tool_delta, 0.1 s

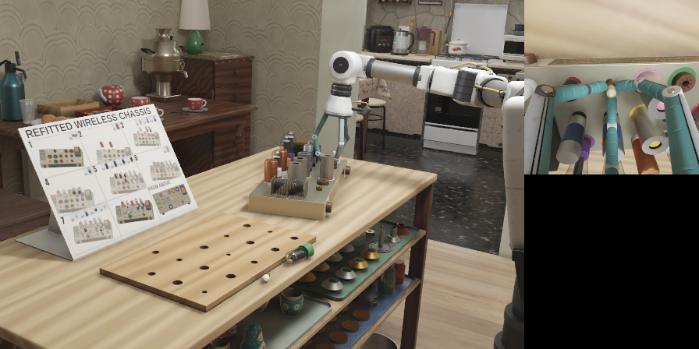R 217 468 1767, -9 100 -3, -71 -8 -70, 15, tips 0 -14 199, 12 6 199, -12 7 199. Base. Camera 548, 1 28 96, 100 -3 0

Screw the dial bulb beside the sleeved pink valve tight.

R501500500500500436502t500499500i501502500m498500500 B500500500
